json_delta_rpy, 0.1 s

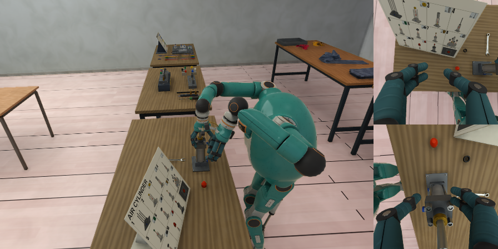R 393 141 184, 1 -1 -100, 98 19 1, 58, tips 0 -38 146, 12 37 146, -12 37 147. L 332 422 336, 42 8 -91, 16 -99 -1, 30, tips 0 24 146, 12 -23 147, -12 -23 147. Base. Camera 286 1203 940, 15 -85 -51, -99 -15 -3

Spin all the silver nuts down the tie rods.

{"right": {"position": {"x": 3.1, "y": -17.8, "z": -0.1}}}
